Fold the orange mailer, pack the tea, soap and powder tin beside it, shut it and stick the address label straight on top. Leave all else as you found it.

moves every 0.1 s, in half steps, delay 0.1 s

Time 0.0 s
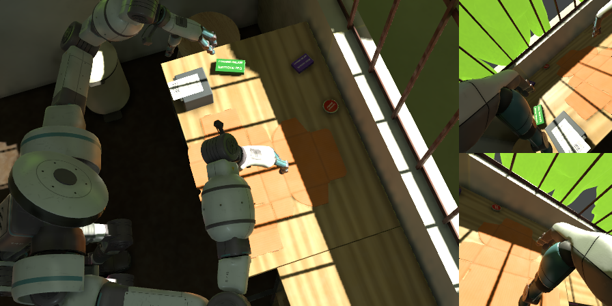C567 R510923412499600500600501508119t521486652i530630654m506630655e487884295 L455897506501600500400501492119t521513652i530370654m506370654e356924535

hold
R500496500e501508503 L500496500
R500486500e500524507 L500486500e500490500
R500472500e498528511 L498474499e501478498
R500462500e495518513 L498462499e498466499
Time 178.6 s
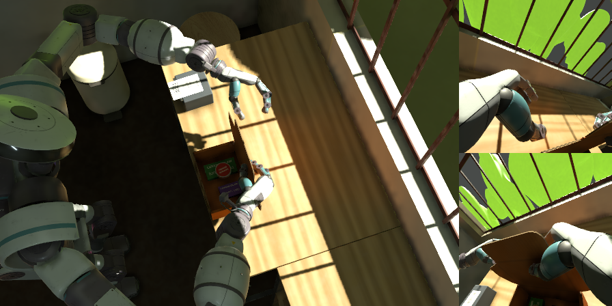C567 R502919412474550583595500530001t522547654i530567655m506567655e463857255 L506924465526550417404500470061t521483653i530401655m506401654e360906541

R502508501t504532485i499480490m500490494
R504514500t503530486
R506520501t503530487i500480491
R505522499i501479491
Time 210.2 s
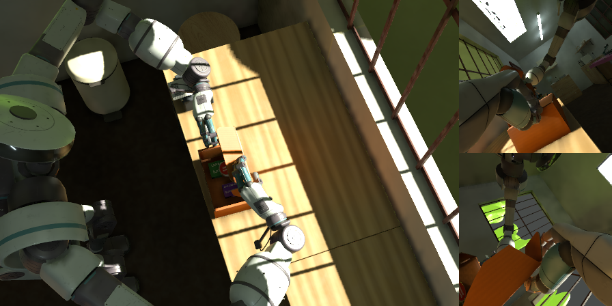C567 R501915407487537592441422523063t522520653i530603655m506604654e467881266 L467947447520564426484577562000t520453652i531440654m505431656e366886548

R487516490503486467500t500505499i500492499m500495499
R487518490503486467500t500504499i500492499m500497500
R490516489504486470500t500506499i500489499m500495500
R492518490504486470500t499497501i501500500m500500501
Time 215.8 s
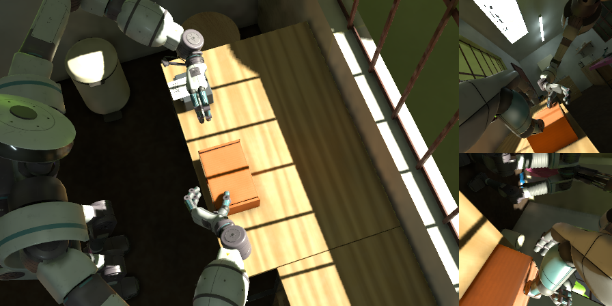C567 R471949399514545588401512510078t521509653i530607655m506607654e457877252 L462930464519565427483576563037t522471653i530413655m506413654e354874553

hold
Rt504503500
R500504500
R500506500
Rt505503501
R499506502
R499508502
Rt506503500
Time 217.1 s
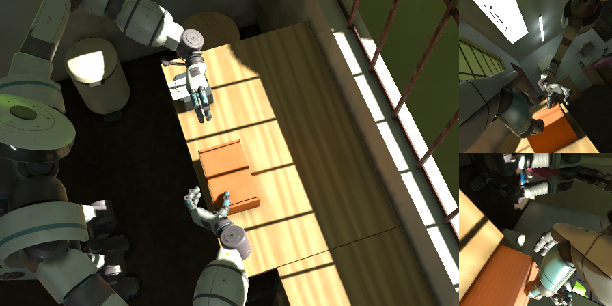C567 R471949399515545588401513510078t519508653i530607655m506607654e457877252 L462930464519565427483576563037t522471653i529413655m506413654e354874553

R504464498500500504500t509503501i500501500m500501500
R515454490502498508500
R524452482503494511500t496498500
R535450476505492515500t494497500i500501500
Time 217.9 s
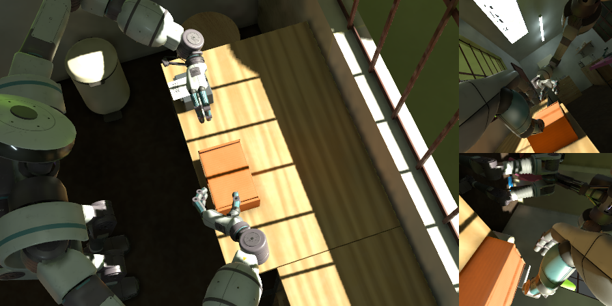C567 R478934393505543590400501505079t522509654i530608655m506608654e456873250 L463930464519565427483576563037t522471653i529413655m506413654e354874553

hold
hold
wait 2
R497500501
hold
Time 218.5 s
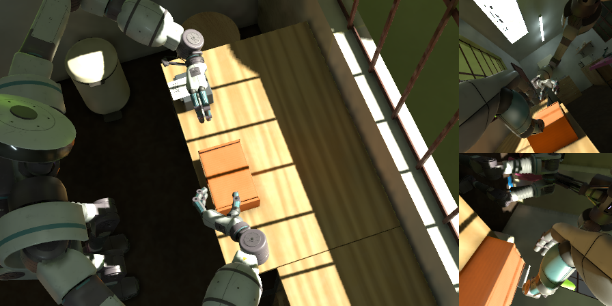C567 R478934394505543590400501505079t522509654i530608655m506608654e456873250 L463930464519565427483576563037t522471653i529413655m506413654e354874553

hold
R500500500499500502500
hold
B496500500
B485500500
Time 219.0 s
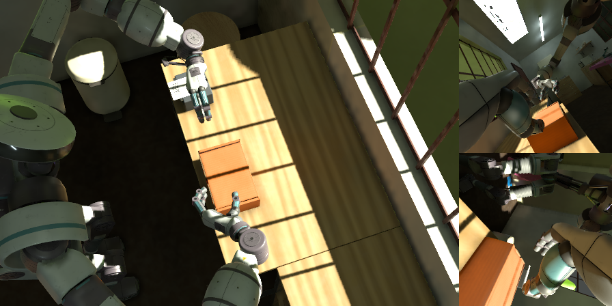C567 R478934394505543590400501505079t522509654i530608655m506608654e456873250 L463930464519565427483576563037t522471653i529413655m506413654e354874553

B470500501
R490496497501500498500 B456500502
R489494496 L488492497499500497500 B447500502
B442500501
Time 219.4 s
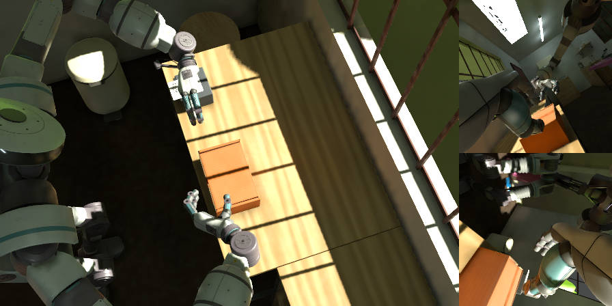C567 R468935391504543590400500504079t522509654i530608655m506608654e446873248 L453930462519565427483576563037t522471653i529413655m506413654e343874550

B444499501
B451499501
B462500501
B476500501
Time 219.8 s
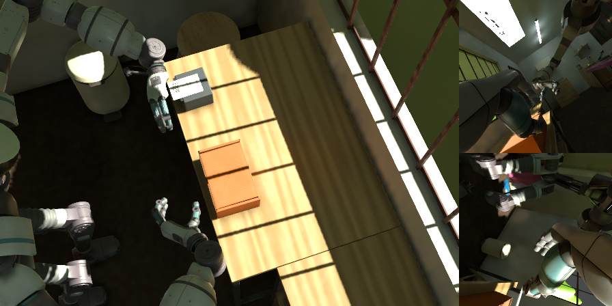C567 R444934384504543590400501504079t522509654i530608655m506608654e424873241 L428929455520565427484576563037t522471653i529413655m506413654e320874543

hold
L508506502
hold
hold
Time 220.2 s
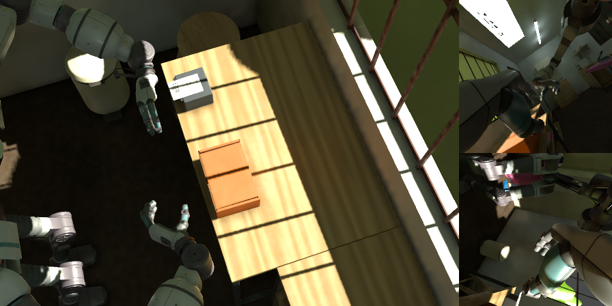C567 R438934383504543590400501504079t522509654i530608655m506608654e418873239 L422929453520565427483576563037t522471653i529413655m506413654e314874541

hold
hold
hold
hold
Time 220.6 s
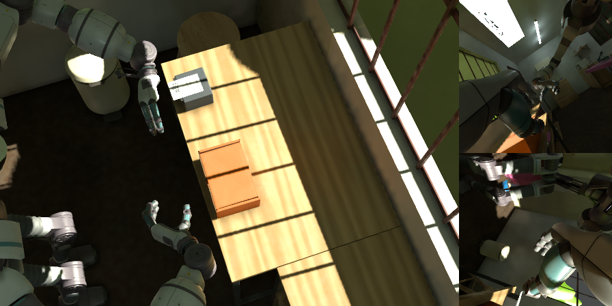C567 R439934383504543590400501504079t522509654i530608655m506608654e418873240 L423929453520565427483576563037t522471653i529413655m506413654e314874541

hold
hold
R521500503 L481504540t500501500i500499500m500499500
R544500507 L466510582t500503500i500497500m500497500
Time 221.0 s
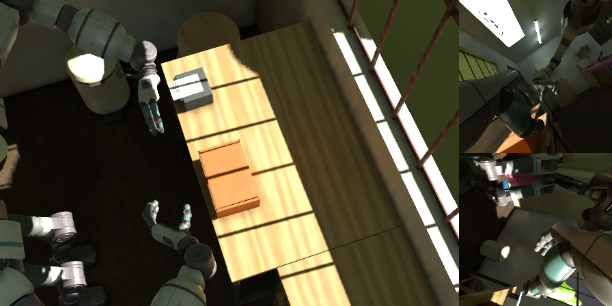C567 R439934383504543590400501504079t522509654i530608655m506608654e418873240 L423930453520565426483576563037t522471653i529413655m506413654e314874541

R554502511 L459516606
R556502512 L459516601
R558502508 L463516599
R556500507500498500500 L467516592502502501500
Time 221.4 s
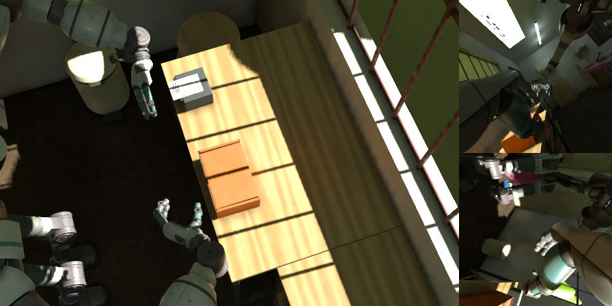C567 R449935385504543590400501504079t522509654i530608655m506608654e422875244 L415932473521565427483576562043t521474653i530411655m506411654e305871542

R554502506e526500531 L480516570508504498500
R555502509 L494514543516506493500
R555502509 L501508522523510488500
R555504509 L502502508530512485500
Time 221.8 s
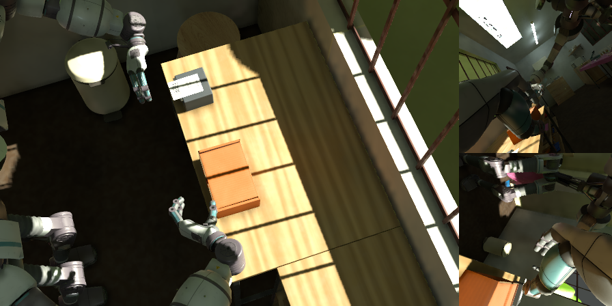C567 R461935386503543590400500503079t522509654i530608655m506608654e427875251 L411935487521568430487573567043t521474653i530411655m506410654e302870542

R555502509 L502500501532514484500
R553500508 L502500501532514484500
R555500509 L502500504531512483500
R552502507 L502500501531512483500e496478502
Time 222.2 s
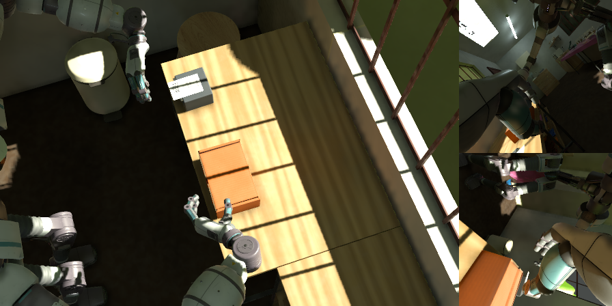C567 R473935388502543590400500503079t522509654i530608655m506608654e432877258 L411937489523580444501557582043t521474653i530411655m506410654e302867543

R532502505 L503502499531512483500
L503500499531514483500
L501502498531514486500
L501502498531512486500
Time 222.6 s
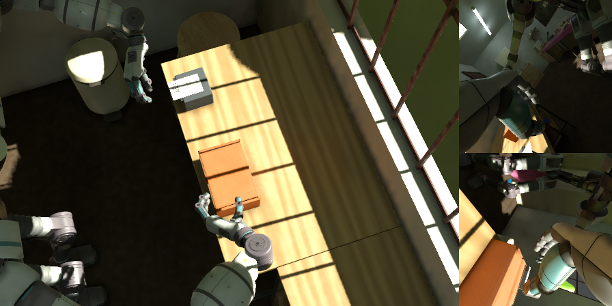C567 R480936390503543590400500503079t522509654i530608655m506608654e435878263 L412938490530587461516536592043t521474653i530411655m506410654e301863543

R500500500 L503504499531512483500
L502504501531512483500
R502500501500498500500 L503504499531514483500
R500500500 L504504498531514483500
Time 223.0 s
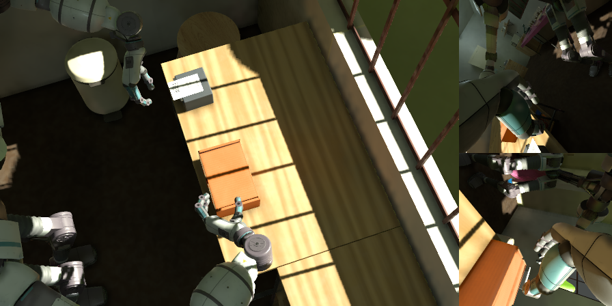C567 R480936389503543590400501503079t522509654i530608655m506608654e435878263 L413939491537590478527512596043t521474653i530411655m506410654e299861543

L504506498531512483500
L502506497531512486500
L501506498531512486500
L504506498531512483500
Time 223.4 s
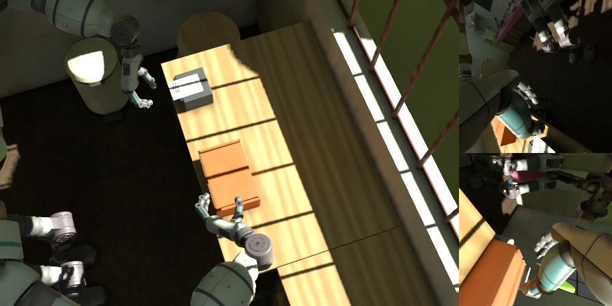C567 R480936389502543590400501502079t522509654i530608655m506608654e435878263 L414940491547588495536486592043t521474653i530410655m506410654e298860543

L504506498531512483500
L504506498531512483500
L503508499531512483500
L501510498531514483500
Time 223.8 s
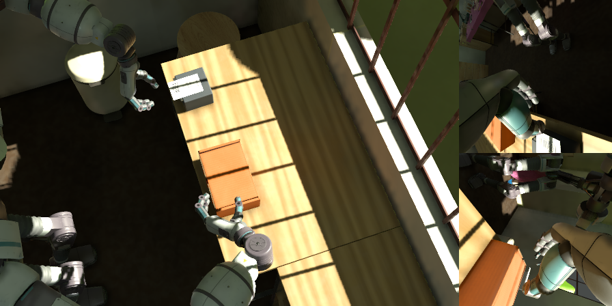C567 R480936389502543590400501502079t522509654i530608655m506608654e435878263 L415942491557581510541461583043t521474653i530410655m506410654e298860543

L502508497530514485500
L504508498530512485500
L503510499531512483500
L503510499531512483500
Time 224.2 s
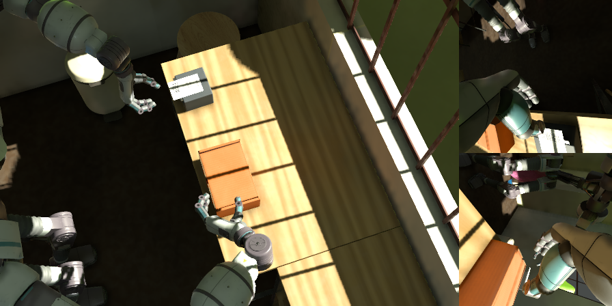C567 R480936389502543590400501502079t522509654i530608655m506608654e435878263 L416943492568570521542439567043t521474653i530410655m506410654e298860543

L501510498532512484500
L503510499532512484500
L503512499531512483500
L503512499531512483500e509506501
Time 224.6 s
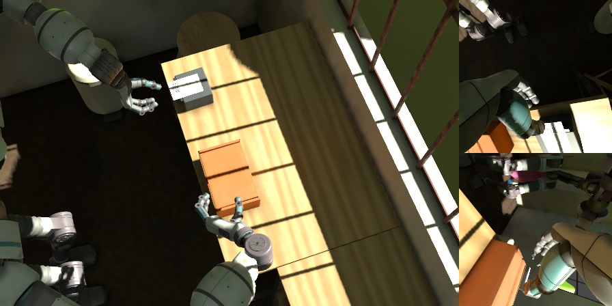C567 R480936389502543590400501502079t522509654i530608655m506608654e435878263 L417945492578555529539421547043t521474653i530410655m506410654e298862543

L503512499531512483500
L504510500531512483500
L502512501531512483500
L503512502530512485500
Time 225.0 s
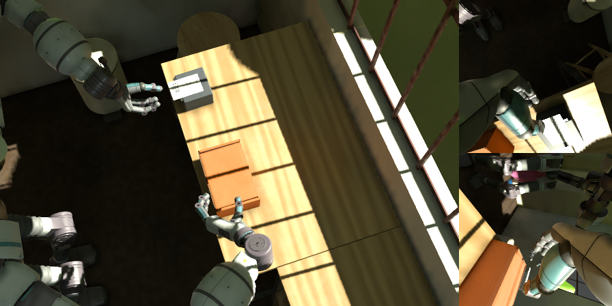C567 R480936389502543590400501502079t522509654i530608655m506608654e435878263 L419946492587538532532408524043t521474653i530410655m506410654e300865543

L502508501519508491500
hold
hold
hold
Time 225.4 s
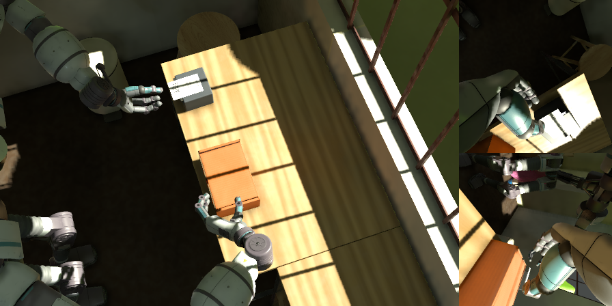C567 R480936389502543590400501502079t522509654i530608655m506608654e435878263 L419947493591527531526404509043t521474653i530410655m506410654e301867543

L516504512t500496500i500504500m500503500
L534510522t500495500i500506500m500505500
L540512523t500495500
L534510517t500496500i500506500m500505500
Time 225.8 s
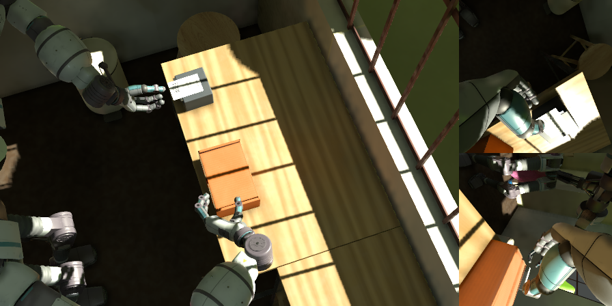C567 R480935389502543590400501502079t522509654i530608655m506608654e435878263 L423948495591527531526404509038t522471653i529414655m506413654e303868543

L528506512t500496500m500505500
L523504509i500504500
L515502506t500496500i500506500m500505500
L511502504t500496500i500506500m500505500
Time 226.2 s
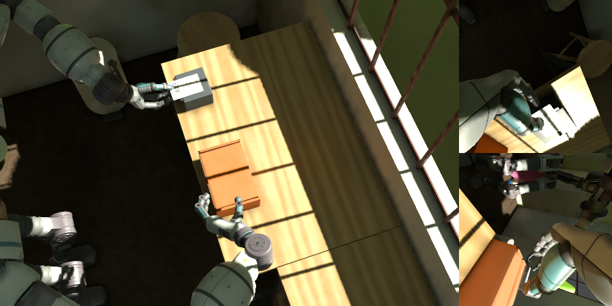C567 R480936389502543590400501502079t522509654i530608655m506608654e435878263 L429950498591527531526404509027t522467653i529419655m506419654e307870542

Lt500496500i500506500m500505500
Lt500496500i500506500m500505500
Lt500496500i500506500m500505500
Lt499496500i500506499m500505500
